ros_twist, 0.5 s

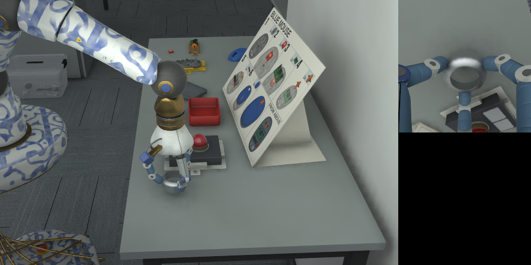R 420 -368 44, 1 1 -100, -11 99 1, 50, tips 0 -32 146, 28 17 146, -30 17 146. Base. Camera 171 -1145 701, 31 78 -55, 93 -38 -1

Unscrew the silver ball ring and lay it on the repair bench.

twist: {linear: {x: 0.000, y: -0.001, z: -0.045}, angular: {x: 0.00, y: 0.00, z: -0.05}}
gripper: {position: 0.035}
thumb: {thumb_x: 0.000, thumb_y: 0.000, thumb_z: 0.000}
index: {index_x: 0.000, index_y: 0.000, index_z: 0.000}
middle: {middle_x: 0.000, middle_y: 0.000, middle_z: 0.000}
cmd_vel: {linear: {x: 0.000, y: 0.000}, angular: {z: 0.000}}
